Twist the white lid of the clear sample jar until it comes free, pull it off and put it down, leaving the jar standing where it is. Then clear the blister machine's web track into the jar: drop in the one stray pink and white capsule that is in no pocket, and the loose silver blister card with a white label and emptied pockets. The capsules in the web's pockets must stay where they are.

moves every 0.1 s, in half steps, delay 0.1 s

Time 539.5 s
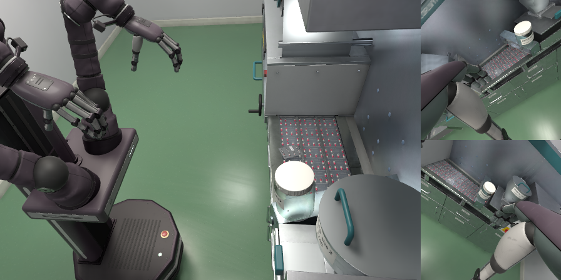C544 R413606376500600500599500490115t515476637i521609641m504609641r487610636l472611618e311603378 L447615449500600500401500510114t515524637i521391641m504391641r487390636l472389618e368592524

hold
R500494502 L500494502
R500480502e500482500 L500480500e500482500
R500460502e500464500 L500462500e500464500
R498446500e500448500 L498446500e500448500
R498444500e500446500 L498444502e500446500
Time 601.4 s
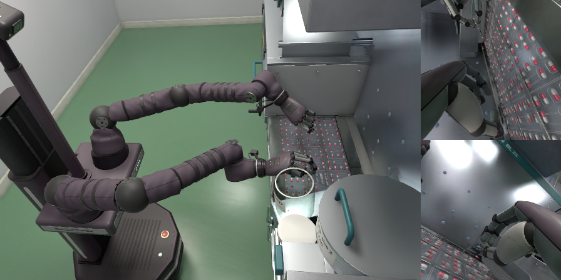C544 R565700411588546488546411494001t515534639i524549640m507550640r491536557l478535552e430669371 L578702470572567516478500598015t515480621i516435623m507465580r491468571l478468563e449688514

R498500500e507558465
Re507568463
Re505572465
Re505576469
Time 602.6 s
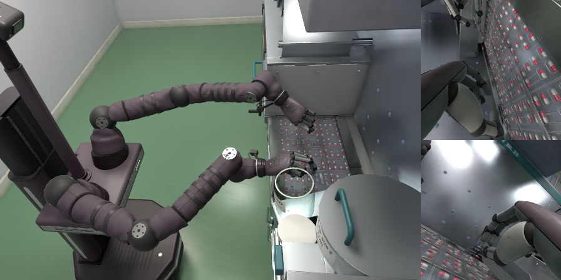C544 R565701411587547488547412494001t515534639i524549640m507550640r491536557l478535552e431703360 L578702470572567516478500598015t515480621i516435623m507465580r491468571l478468563e450689514

R542506480504498498500
R558508477506498497500
R564508476506498497500
R564508476506500497500t503512496i498493497m499494497
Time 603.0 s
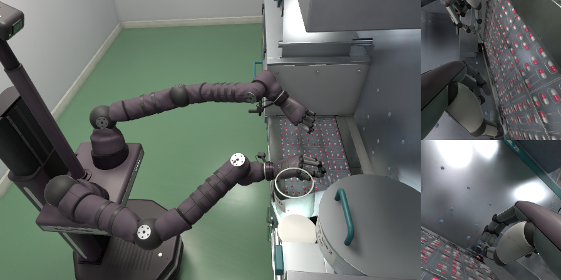C544 R573702408588547490546412492001t515534639i524549640m507550640r491536557l478535552e433709364 L578702470572567516478500598015t515480621i516435623m507465580r491468571l478468563e450689514

R562508474506500497500
R554506477
R548506480e517490557
R543504484
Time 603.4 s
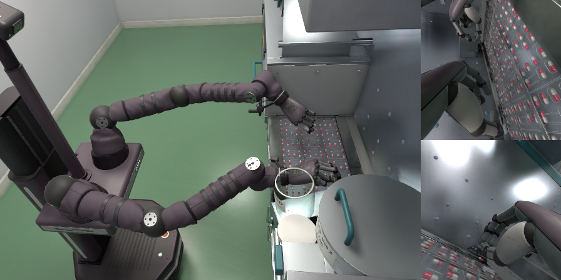C544 R585704403588546491545411490001t516534639i524549640m506550640r491536557l478535552e437705375 L578702470572567516478500598015t515480621i516435623m507465580r491468571l478468563e450689514

R539502487
R533500489
R527496492500500498500
R524494494
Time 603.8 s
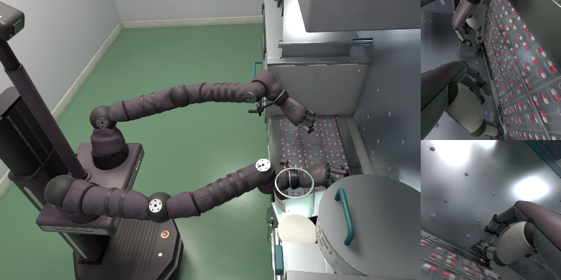C544 R592705401588546492545411490001t516534639i524549640m506550640r491536557l478535552e440702386 L578702470572567516478500598015t515480621i516435623m507465580r491468571l478468563e450689514

R516498497
R506500499500500500500
hold
hold
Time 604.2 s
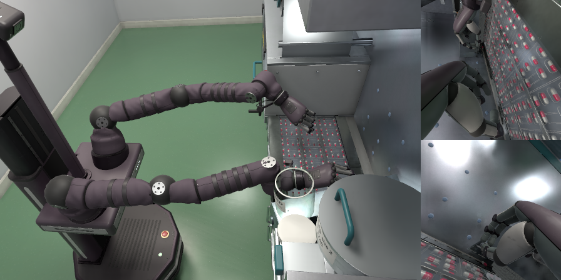C544 R595705401589546492545411490001t516534639i524549640m506550640r491536557l478535552e441697398 L578702470572567516478500598015t515480621i516435623m507465580r491468571l478468563e450689514

hold
hold
R492498501
hold
R494488499500500498500e500500502
